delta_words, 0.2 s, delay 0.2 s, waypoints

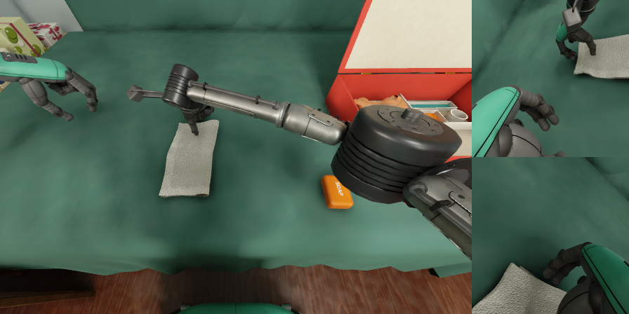R -117 408 395, 0 100 -3, 0 3 100, 46, tips 15 16 124, 24 78 126, 6 77 125, -10 40 66, -21 39 60. L -359 289 323, 0 100 0, -73 0 -69, 34, tips 15 -23 125, 24 -71 125, 7 -72 126, -10 -40 66, -22 -39 59. Base. Head 0 27. Camera 436, 0 83 56, 100 0 0

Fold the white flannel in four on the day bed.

R right 1 down 2 open 1t500500500m500500500r500500500l500500500 L away 1 open 1t500500500i500500500r500500499l500500500 B500499500 E500501
